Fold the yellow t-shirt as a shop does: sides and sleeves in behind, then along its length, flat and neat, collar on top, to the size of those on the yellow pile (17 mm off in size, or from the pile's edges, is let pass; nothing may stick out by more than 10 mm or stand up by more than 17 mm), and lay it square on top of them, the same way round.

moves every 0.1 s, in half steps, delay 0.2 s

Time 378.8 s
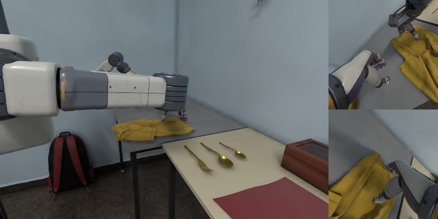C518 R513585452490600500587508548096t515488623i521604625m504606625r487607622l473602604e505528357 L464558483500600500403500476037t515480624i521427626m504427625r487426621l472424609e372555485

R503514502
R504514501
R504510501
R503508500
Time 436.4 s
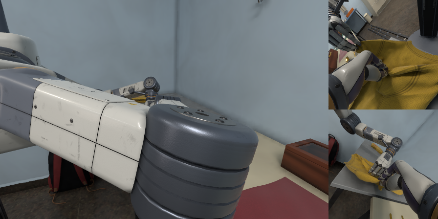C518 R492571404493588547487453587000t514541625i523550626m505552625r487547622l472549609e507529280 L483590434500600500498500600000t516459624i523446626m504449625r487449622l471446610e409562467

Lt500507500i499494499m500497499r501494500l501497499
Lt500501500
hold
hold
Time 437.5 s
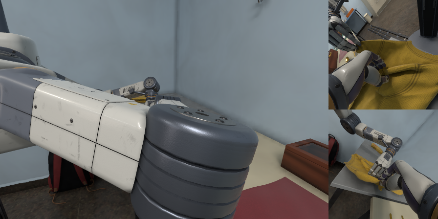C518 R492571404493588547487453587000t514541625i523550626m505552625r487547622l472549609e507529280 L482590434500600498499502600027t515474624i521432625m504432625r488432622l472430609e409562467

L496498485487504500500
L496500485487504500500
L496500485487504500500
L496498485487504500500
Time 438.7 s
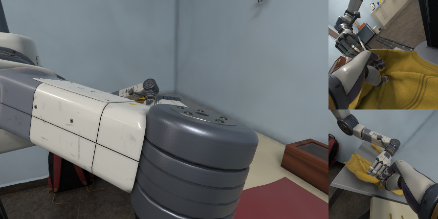C518 R492571404493588547487453587000t514541625i523550626m505552625r487547622l472549609e507529280 L481585428500598480497520598027t515474624i521432625m504432625r488432622l472430609e406565466

L498468526502478501500
L499468532502476501500
L498468539502474501500
L497470543502474501500
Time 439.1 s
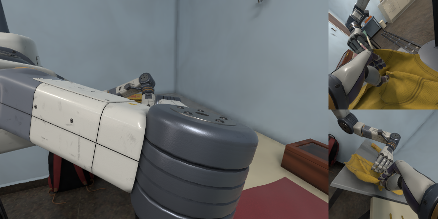C518 R492571404493588547487453587000t514541625i523550626m505552625r487547622l472549609e507529280 L481578433503598481481519596027t515474624i521432625m504432625r488432622l472430609e402564469

L498472549502474501500
L500474553502474501500
L501476558502474501500
L501480561503472500500
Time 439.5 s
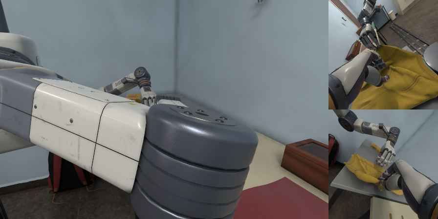C518 R492571404493588547487453587000t514541625i523550626m505552625r487547622l472549609e507529280 L480571443506598483462518591027t515474624i521432625m504432625r488432622l472430609e398561474

L502482567503472500500
L503484565502474501500
L505486566502474501500
L505490566502474501500
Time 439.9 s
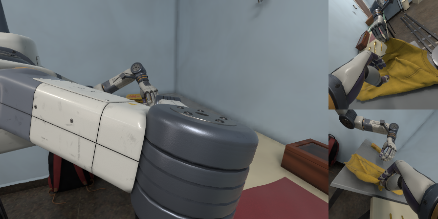C518 R492571404493588547487453587000t514541625i523550626m505552625r487547622l472549609e507529280 L481567454508599485446517583027t515474624i521432625m504432625r488432622l472430609e394559477

L505494566502474501500
L506496565503476500500
L508496559503478500500
L508498556502478501500
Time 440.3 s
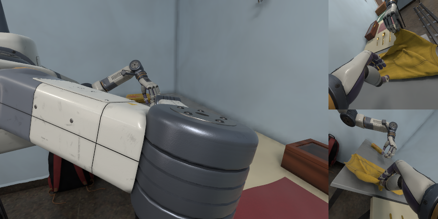C518 R492571404493588547487453587000t514541625i523550626m505552625r487547622l472549609e507529280 L482565471510599488429515569027t515474624i521432625m504432625r488432622l472430609e391555480

L509500552502480501500
L509502547503482500500e496486509
L509502542503484500500
L508502536500486500500
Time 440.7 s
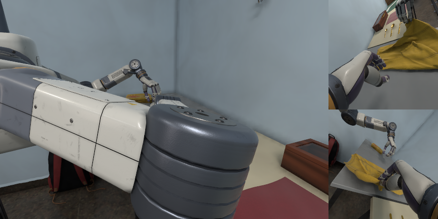C518 R492571404493588547487453587000t514541625i523550626m505552625r487547622l472549609e507529280 L484565483511599491420514558027t515474624i521432625m504432625r488432622l472430609e390553482

L504502521500492500500
hold
hold
hold
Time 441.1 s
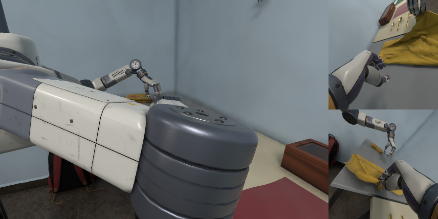C518 R492571404493588546487453587000t514541625i523550626m505552625r487547622l472549609e507529280 L485565489512599492415514551027t515474624i521432625m504432625r488432622l472430609e390552482

hold
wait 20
R495494506498498499500
R493488512494496498500
R492484517492494497500
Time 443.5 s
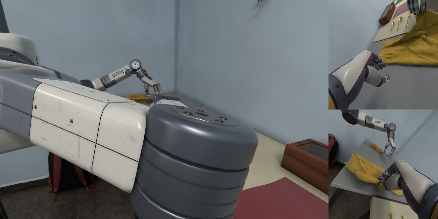C518 R492571404493588546486453587000t514541625i523550626m505552625r487547622l472549609e507529281 L485565489512599493415514551027t515474624i521432625m504432625r488432622l472430609e390552482

R492484521492494497500
R492484524492494497500
R489486527492494497500
R488486529490494497500
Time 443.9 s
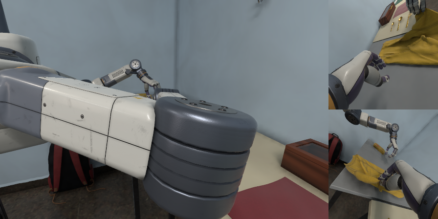C518 R490568408493591541482458589000t514541625i523550626m505552625r487547622l472549609e510527287 L485565489512599493415514551027t515474624i521432625m504432625r488432622l472430609e390552482

R487486530490494497500
R486486535491494496500
R485490536491492496500
R484494538489492494500
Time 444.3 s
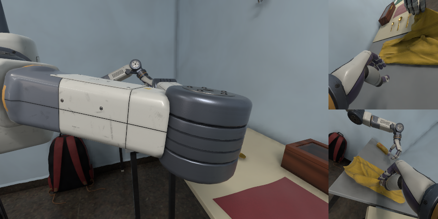C518 R488565414493594534477465591000t514541625i523550626m505552625r487547622l472549609e513525297 L485565489512599493415514551027t515474624i521432625m504432625r488432622l472430609e390552482

R485498539488492496500e510484563
R484500541488492496500e509482562
R481502541489492494500
R481506541489492494500
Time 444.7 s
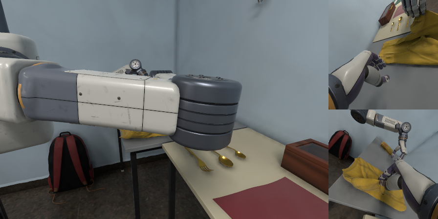C518 R485564422495596526470473592000t514541625i523550626m505552625r487547622l472549609e515522310 L485565489512599493415514551027t515474624i521432625m504432625r488432622l472430609e390551482

R483508542488490496500
R484512541488490496500
R484516541489492494500
R483520540488492493500
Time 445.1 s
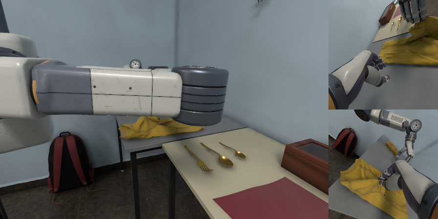C518 R481566431496598517463483591000t514542625i523550626m505552625r487547622l472549609e515521324 L485565489512599493415514551027t515474624i521432625m504432625r488432622l472430609e390552482

R484522538486492495500t505531485
R485524536488492496500
R487528533491492496500e487498550
R487530530489492494500
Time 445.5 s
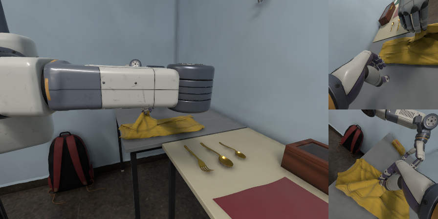C518 R478570439500600508457493590000t514542624i523550626m505552625r487547622l472549609e513521337 L485565489512599493415514551027t515474624i521432625m504432625r488432622l472430609e390552482

R489528527489492494500
R489530524491492496500
R492530521491494496500
R491532518491494496500
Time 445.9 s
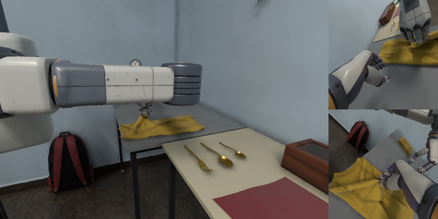C518 R475576444503600500452501588000t514542624i523550626m505552626r487547622l472549609e510521346 L485565489512599493415514551027t515474624i521432625m504432625r488432622l472430609e390552482

R494530515492494497500
R495530514492494497500
R496530512492494497500
R496526509494496498500
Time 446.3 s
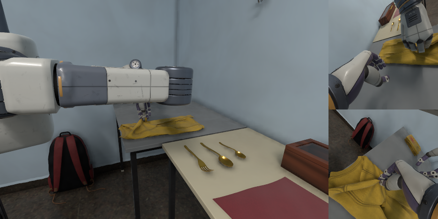C518 R474583448506600493447509585000t514542624i523550626m505553626r487547622l472549609e506524355 L485565489512599493415514551027t515474624i521432625m504432625r488432622l472430609e390552482

R498522506494496498500
R499512502
hold
R500500500
